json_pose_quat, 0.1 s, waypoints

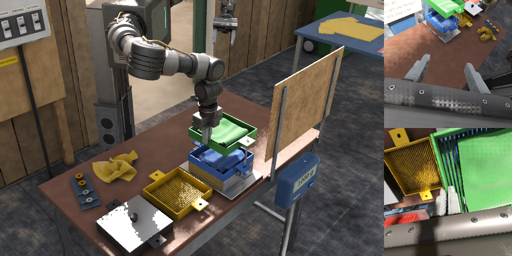R 426 -420 209, -1 1 -100, 52 85 0, 4. L 386 155 357, 5 -81 -58, -100 -7 0, 71. Base. Camera 637 -1599 1049, -18 81 -55, 97 22 1
{"right": {"position": [0.426, -0.420, 0.209], "rotation": [0.005, -0.270, -0.963, -0.003], "gripper": 0.004}, "left": {"position": [0.386, 0.155, 0.357], "rotation": [0.314, 0.650, -0.606, 0.335], "gripper": 0.071}, "base": [0.000, 0.000, 0.000]}

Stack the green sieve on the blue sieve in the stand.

{"right": {"position": [0.426, -0.419, 0.179], "rotation": [-0.002, -0.272, -0.962, -0.002], "gripper": 0.000}, "left": {"position": [0.386, 0.156, 0.357], "rotation": [0.315, 0.649, -0.607, 0.335]}}
